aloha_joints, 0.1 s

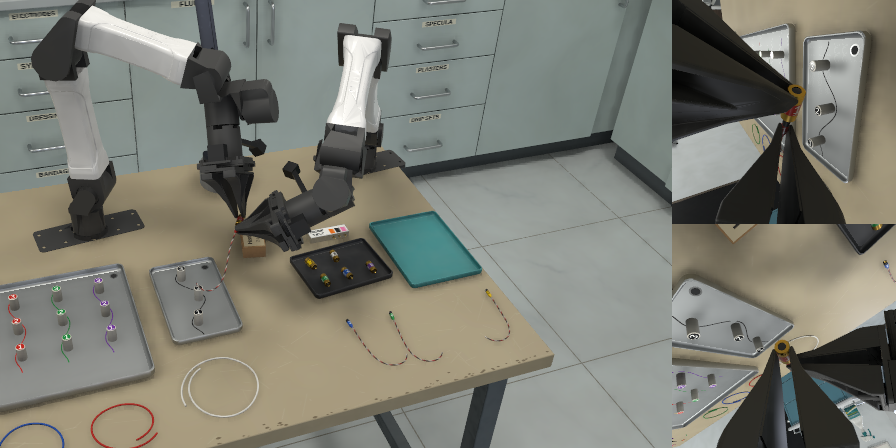R joints 55 -6 111 60 123 90, 283 -84 131, 57 -14 -81, 56 79 26, 10. L joints 38 28 92 22 34 33, 320 -95 124, -24 -86 -44, 27 38 -88, 5. Camera 1390 -555 991, -69 42 -59, 47 88 7
[0.656, 0.493, 1.612, 0.385, 0.591, 0.581, 0.07, 0.953, -0.111, 1.939, 1.054, 2.153, 1.575, 0.14]

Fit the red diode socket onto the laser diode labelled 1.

[0.656, 0.481, 1.635, 0.373, 0.589, 0.588, 0.00, 0.953, -0.107, 1.935, 1.058, 2.153, 1.572, 0.07]
